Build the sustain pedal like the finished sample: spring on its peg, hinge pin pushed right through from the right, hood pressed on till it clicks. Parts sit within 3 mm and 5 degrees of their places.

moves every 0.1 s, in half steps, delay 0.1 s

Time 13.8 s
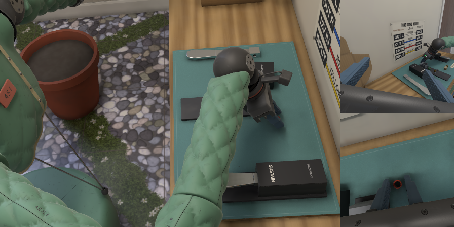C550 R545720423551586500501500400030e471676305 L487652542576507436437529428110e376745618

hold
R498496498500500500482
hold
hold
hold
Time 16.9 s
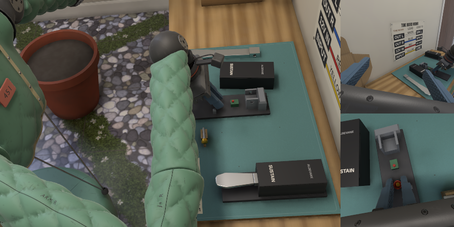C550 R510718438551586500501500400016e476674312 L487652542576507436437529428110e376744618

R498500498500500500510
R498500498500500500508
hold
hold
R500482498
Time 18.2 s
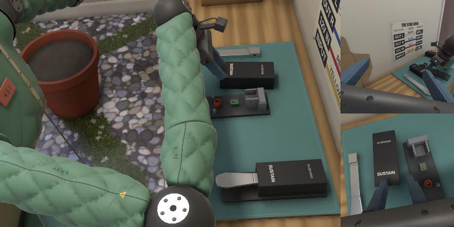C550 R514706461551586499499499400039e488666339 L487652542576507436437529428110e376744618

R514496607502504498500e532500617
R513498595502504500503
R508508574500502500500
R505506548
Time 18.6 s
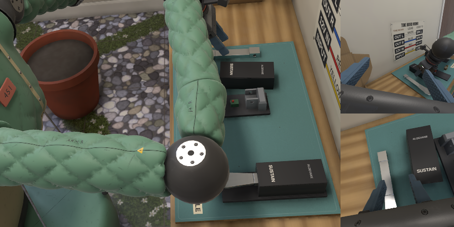C550 R517707482551586497495499400047e493666360 L487653542576507436437529428110e376744618

R502502520
hold
hold
hold
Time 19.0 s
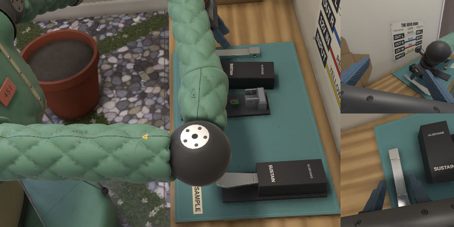C550 R518708487551586497495499400047e494666362 L487652542576507436437529428110e376744618

R506516497
R512534497
R516542496
R516536496502500500500
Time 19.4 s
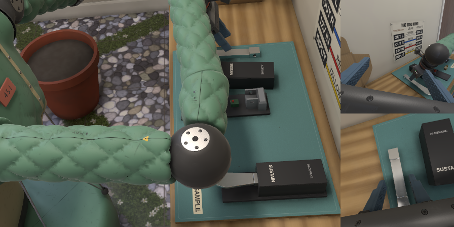C550 R519712487551586497496499400047e494668362 L487652542576507436437529428110e376744618

R514532496
R510528497
R506516497
hold
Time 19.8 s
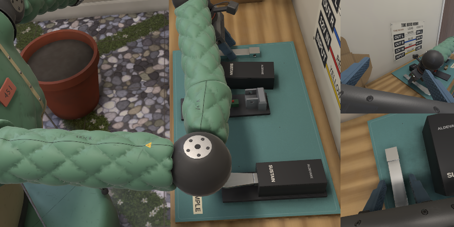C550 R522719486551586498496500400047e494673361 L487652542576507436437529428110e376744618

hold
hold
R498496498500500500469
hold
hold
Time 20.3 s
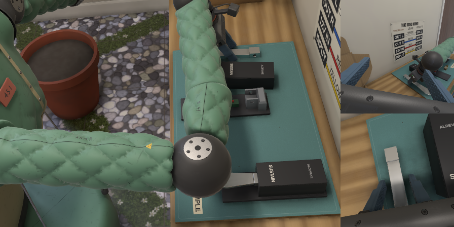C550 R523720486551586498496500400041e494673361 L487652542576507436437529428110e376744618

hold
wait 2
R498484498
R498458498
R497432492
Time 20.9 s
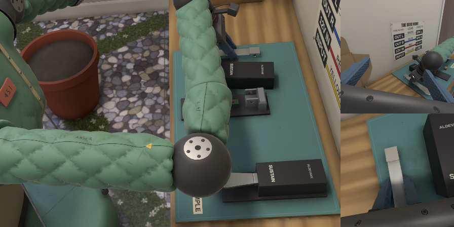C550 R523720486551586498496500400025e494673361 L487652542576507436437529428110e376744618

R496416478502500500500e496460482
R491430453506500499500
R485462423510498499500
R485488403512496501500
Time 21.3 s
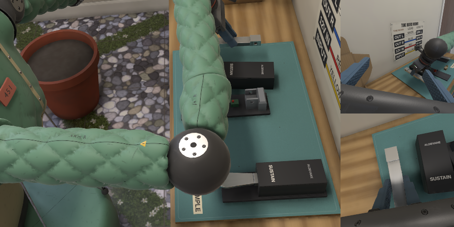C550 R522705482551586499496502400025e492665356 L487652542576507436437529428110e376744618

R484496399512496501500
R483496401512498501500
R481498404512498501500e455518390
R483498401512496501500
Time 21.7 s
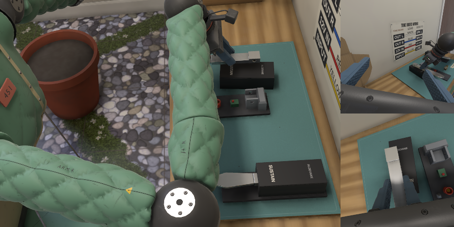C550 R519704461551586509498511401025e486670332 L487652541576507436437529428110e376744618

R485496401512496499500
R486502415510498499500
R489518443506498501500
R495520472
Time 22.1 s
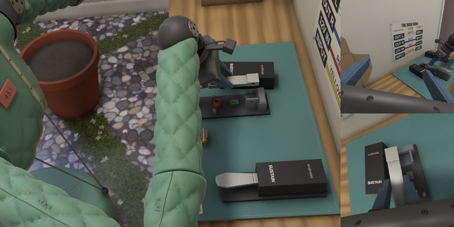C550 R516704441551584517501520402025e473674308 L487652542576507436437529428110e376745618

R497510490500500500500
hold
hold
hold
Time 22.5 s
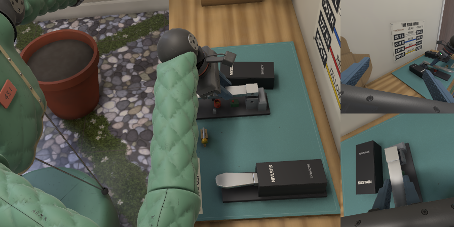C550 R515708438551584518501520402025e471677304 L487652542576507436437529428110e376745618

R498500496502500500500
R495504494
R495508494
R497512494498500500500
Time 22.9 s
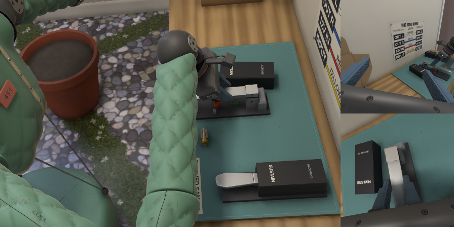C550 R515708437551584519501521402025e470677303 L487652542576507436437529428110e376745618

R500514496488500499500
R500514498478500501500
R500516500472502499500
R500514500474502499500
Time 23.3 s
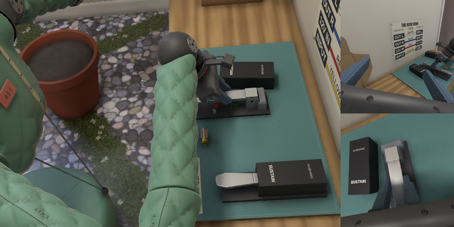C550 R515712437551586510502511401025e474676308 L487652542576507436437529428110e376745618

R500506498482502500500
hold
R498498498500500500500
hold
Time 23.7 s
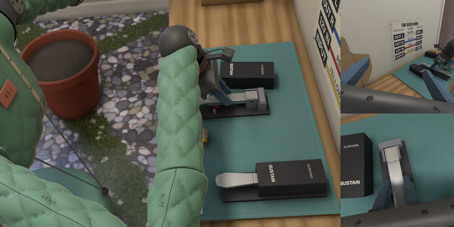C550 R515714437551586501501500400025e476674312 L487652542576507436437529428110e377744618

R498498498500500500510
hold
hold
hold
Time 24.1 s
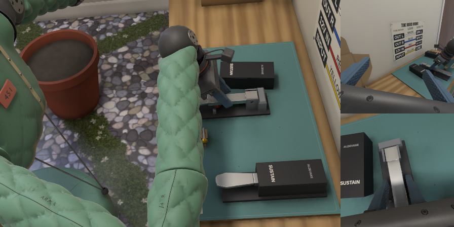C550 R515714437551586501501500400035e476674312 L487652542576507436437529428110e376745618

R498494498
R498472498
R498452496500498500500e500474502
R493452491494490499500
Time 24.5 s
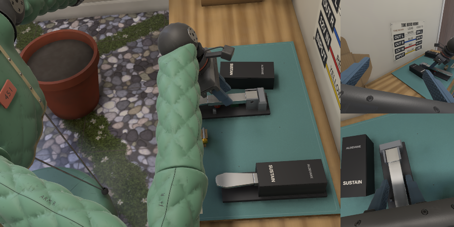C550 R515711437551586501502500400035e476673312 L487652542576507436437529428110e376745618

R486470481488480499500
R483486476484472500500
R483494472482470500497
R480498470480468500500
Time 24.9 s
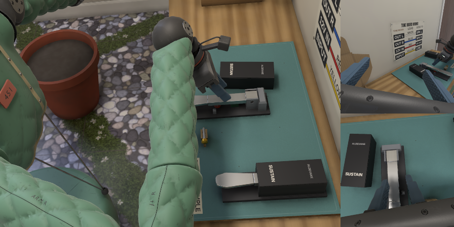C550 R513705434551586501517491402035e474667309 L487652542576507436437529428110e377745618

R479498472482468500500
R481498472482468498500
R481498474482468498500
R481498474480468500500e484484480
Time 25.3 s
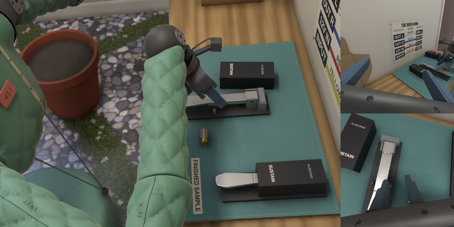C550 R509706428552586501539477411032e470665303 L487652542576507436437529428110e376745618

R481498472480468500500
R481496472482470500497
R481498472482470500500
R481498472482468500500
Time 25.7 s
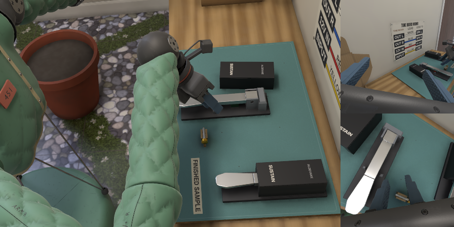C550 R504706422551586501561464429029e464661296 L487652542576507436437529428110e376745618

R481498472482468500500
R481496472482470500500
R481496474482470498500
R481498472480468498500e477486476
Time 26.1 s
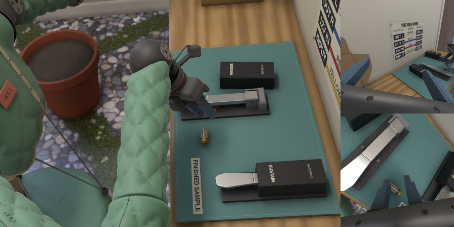C550 R501705417551586501573457448029e460660292 L487652542576507436437529428110e376745618

R481498472480468500497
R481496472482470500500
R481498472482470500497
R479500472482468500500
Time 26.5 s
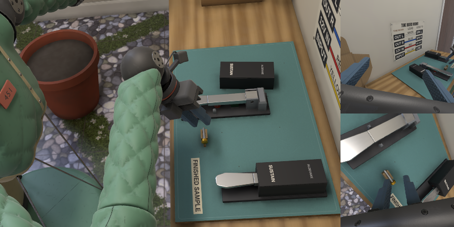C550 R497705411552586501582450473025e455657287 L487652542576507436437529428110e377745618

R481500474482468500500
R483506478484474500500
R488512481488480499500
R493508489494490501500
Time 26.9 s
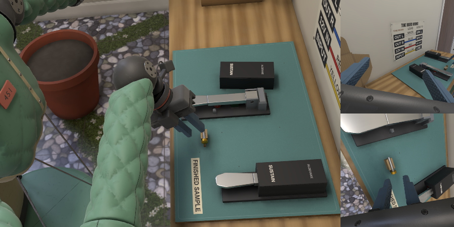C550 R494707406552586501586448499025e449658281 L487652542576507436437529428110e376745618

R495502494498496500500
R498498498
hold
R502500498
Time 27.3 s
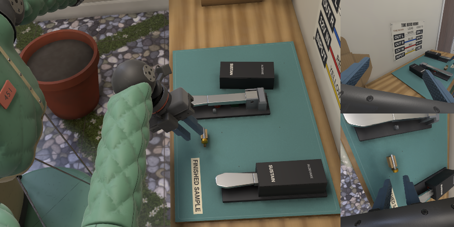C550 R493708406552586501586448501025e448658281 L487652542576507436437529428110e376745618

R510520499
R520540500e511518505
R524548499
R520542498
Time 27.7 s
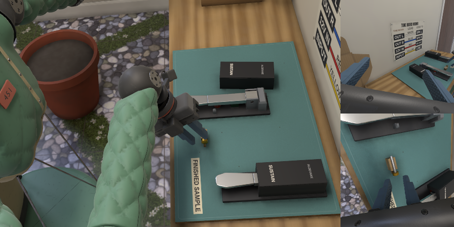C550 R497714406551586501586449501025e449660281 L487652542576507436437529428110e376745618

R510524499
hold
hold
hold
R498498498500500500475
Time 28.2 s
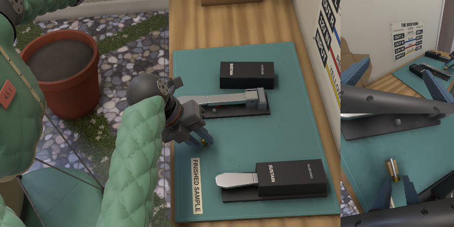C550 R499718406552586501586448501025e450663282 L487652542576507436437529428110e376745618

hold
hold
hold
R502494500
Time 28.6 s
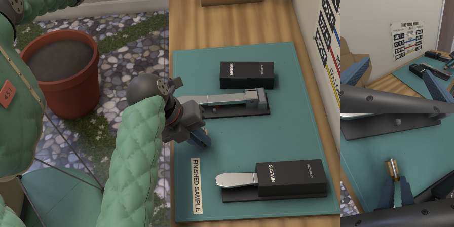C550 R499718406551586501586449501013e450663282 L487652542576507436437529428110e376745618

R515482504500500498500
R535470510
R567476523
R590490532500500496500e545496545
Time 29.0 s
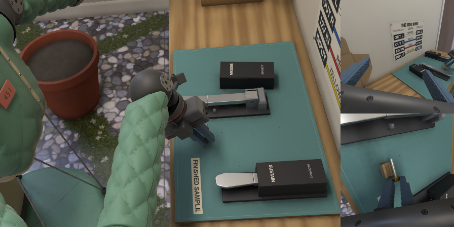C550 R502715407552585501585448501013e452661283 L487652542576507436437529428110e376745618

R601498535e548498549
R599498535502500496500e546502549
R575498538502500496500e544508549
R551496538e540502548
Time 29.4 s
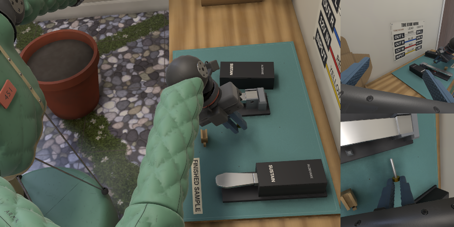C550 R523714414553585500585447501013e461660293 L487653542576507436437529428110e376745618

R523496524
R507496507
hold
hold
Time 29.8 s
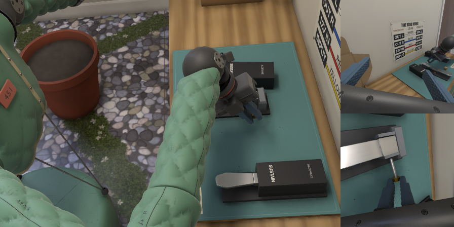C550 R530714420554584501584446501013e466660299 L487652542576507436437529428110e376745618

R498498500
R498498504502502500500
R497498508
R497498512
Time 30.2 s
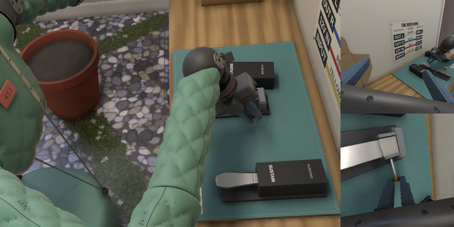C550 R530714421554584501584446500013e466660299 L487652542576507436437529428110e376745618

R498496518
R499496522
R497498525
R497498525
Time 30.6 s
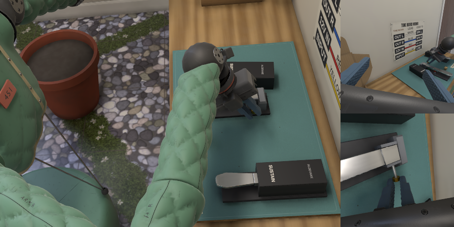C550 R530714424554584501584446500013e468660302 L487652542576507436437529428110e376745618

R497496527
R499496524
R498498514
hold
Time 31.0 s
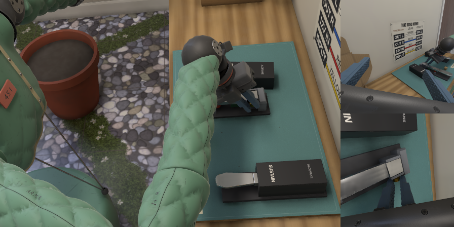C550 R530714430554584501584446500013e472660307 L487652542576507436437529428110e376745618

hold
hold
R500496500500500500510
R498496500500500500505
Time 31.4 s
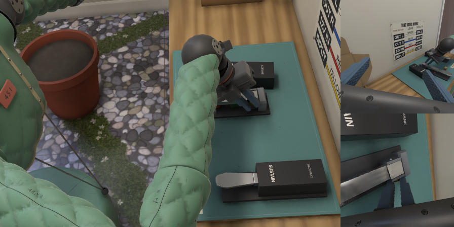C550 R530715431554584501584446500013e472660307 L487652542576507436437529428110e376745618

hold
R498498498
R498494498
R488474497
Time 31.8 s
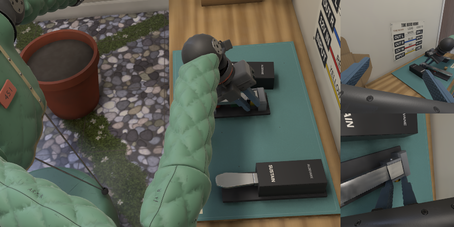C550 R530714431554584501584446500018e472660308 L487652542576507436437529428110e376745618

R477452497500500500504
R478442502504508500500e501474506
R489452509510516499509e506480513
R496472517516524500500
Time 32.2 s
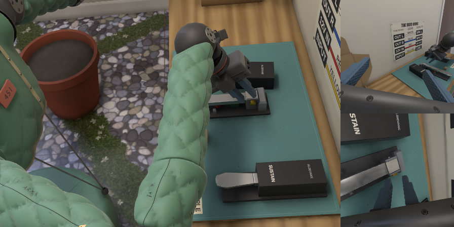C550 R526705431555584501584445496027e471656307 L487652542576507436437529428110e376745618

R498490520518532500506
R499496522520534500500
R499498522520534500505
R497496523520534500500
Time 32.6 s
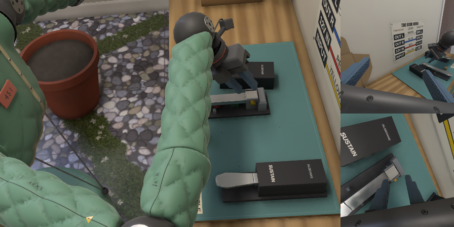C550 R526703436555584499580448469038e474657311 L487652542576507436437529428110e377745618

R497498523520534500506
R497498523520534500500
R497498523520534498505
R496496521520534498500
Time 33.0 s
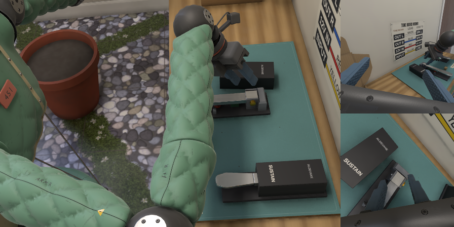C550 R526703441554584498569454443049e478660317 L487652542576507436437529428110e376745618

R497498523520534500506e518514530
R499498522520534500500
R499496524520534500505
R497496525520534500500
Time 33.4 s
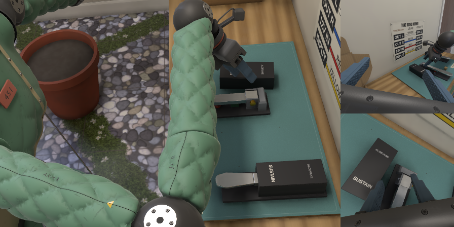C550 R526704446554584496551464422060e481662322 L487652542576507436437529428110e377745618

R497498523520534500506
R497498523520532500500
R497496523520534500506
R496498521518534498500
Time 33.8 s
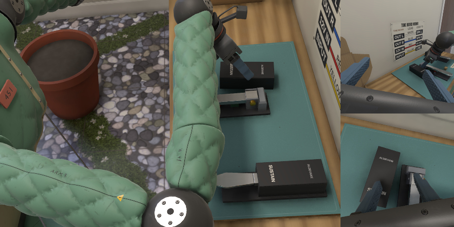C550 R526703452553585496530477407072e484666328 L487652542576507436437529428110e377744618

R497500523518534498505
R497496523520532500500
R497496523520532500505
R496500521518532500500e511516529
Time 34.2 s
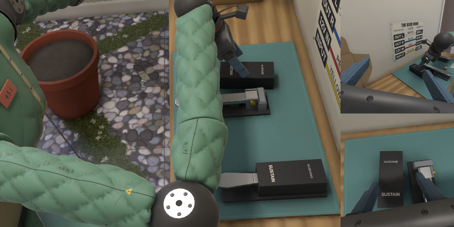C550 R525703457552585495505491401082e487670334 L487652542576507436437529428110e377744618

R498502518516528500500
R497500510510516499500
hold
hold
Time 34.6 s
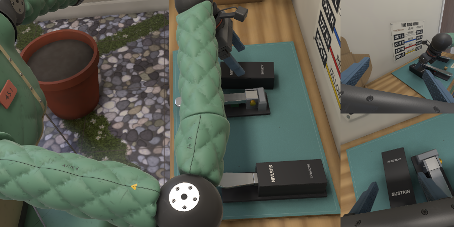C550 R525704460551586494489500401082e488673339 L487652542576507436437529428110e377744619

hold
R508516497
R514534496
R518542496
R516538496
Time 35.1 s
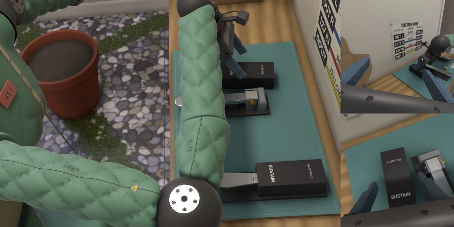C550 R527708460551586494489500401082e488675338 L487652542576507436437529428110e377744619

R514536496
R512532497
R506518497
hold
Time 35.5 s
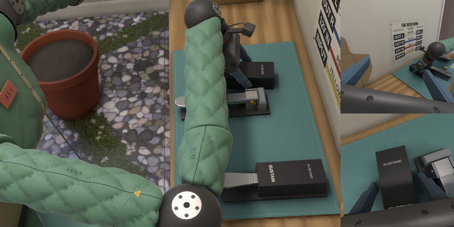C550 R530717460551586494489500401082e488679338 L487652542576507436437529428110e377744619

hold
R498496498502500500468
hold
hold
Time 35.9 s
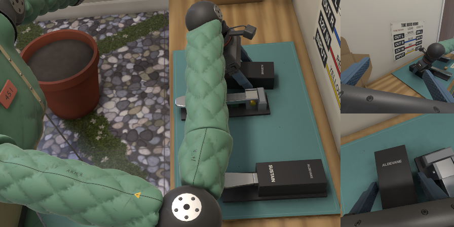C550 R531717459551586495489500401072e488680338 L487652542576507436437529428110e377744619

hold
R498494500
R498474500
R498450496
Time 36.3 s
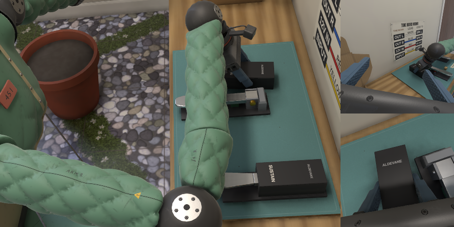C550 R531717460551586495489500401060e488680338 L487652542576507436437529428110e377744619

R493428489500498500500
R487426477500496500500
R476444452500490500500
R466478433500484500500e472496431
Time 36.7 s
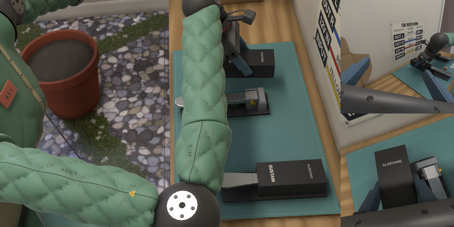C550 R528702455552586496493500400060e486673332 L487652542576507436437529428110e377744619

R469500437500484500500e470504431
R477510456500490500500
R488512479
R496500496
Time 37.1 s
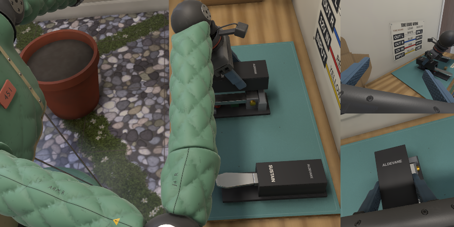C550 R523704445552586501501500400060e481674322 L487652541576507436437529428110e376745618

hold
hold
hold
hold
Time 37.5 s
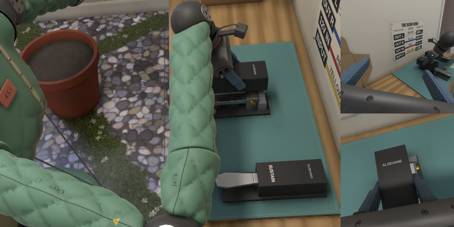C550 R523704445552586500501500400060e481674321 L487652542576507436437529428110e376745618

R499498472
R500502450
R499512454
R499524476500498500500
